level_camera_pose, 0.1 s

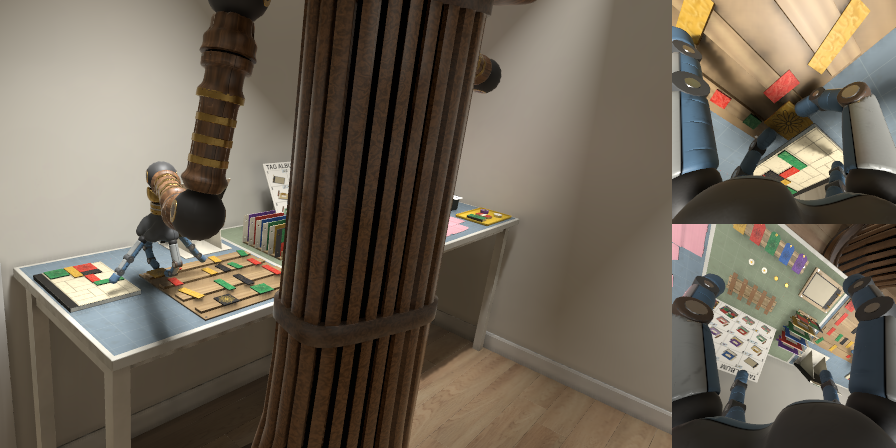R 76 223 1825, 0 100 0, -83 0 -56, 195, tips 0 -110 179, 109 0 179, 0 109 179, -109 0 179. L -436 624 1378, 1 100 0, 74 -1 -67, 44, tips 0 34 163, 137 0 165, 0 -30 163, -141 0 162. Base. Camera 1470, 3 29 96, 99 -11 0
R519556706500600500417500444195t500500500i500500500m500500500r500500500 L391656594501600500574499433044t500500500i500500500m500500500r500500500 B500500500

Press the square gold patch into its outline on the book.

L375657596500600500574500433041t500499500i504500497m500501500
